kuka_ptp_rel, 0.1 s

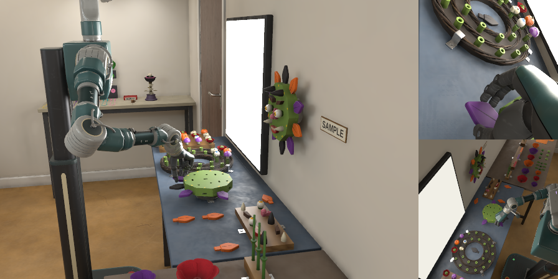R joints -8 59 -25 120 60 -47 -23, 354 -176 59, -1 0 -100, 57 82 -1, 32, tips 14 22 124, 23 69 125, 6 69 125, -10 43 56, -22 42 51. Torso joints 802. Base. Camera 217 -1596 626, 17 94 -28, 98 -18 -1

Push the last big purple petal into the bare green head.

PTP_REL {A1 0.33, A2 0.09, A3 0.04, A4 -0.26, A5 0.51, A6 -0.11, A7 -0.32}
GRIP(17.1)
